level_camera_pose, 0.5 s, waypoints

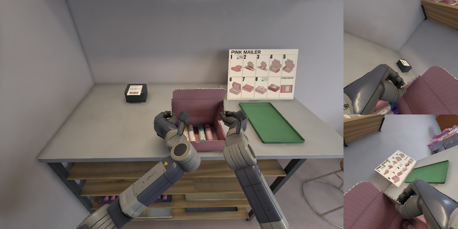R 216 390 496, -37 24 90, 92 -1 38, 0, tips 15 36 124, 18 50 125, 4 49 125, -12 47 122, -28 49 109. L -5 391 491, 31 24 92, 95 0 -31, 0, tips 15 -39 124, 21 -53 125, 4 -52 125, -13 -50 121, -28 -49 109. Base. Head -1 38. Camera 1384, 0 62 78, 100 0 0
R554598374463524590592499538000t500500500i500500500m500500500r500500500l500500500 L499598373531524592595500469000t500500500i500500500m500500500r500500500l500500500 B500500500 E500500

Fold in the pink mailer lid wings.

R553604372462526589592500539000t503523490i501485493m501493496r500498499 L500604370532526591594500467000t501477490i499510496m500511494r500502499l500499500
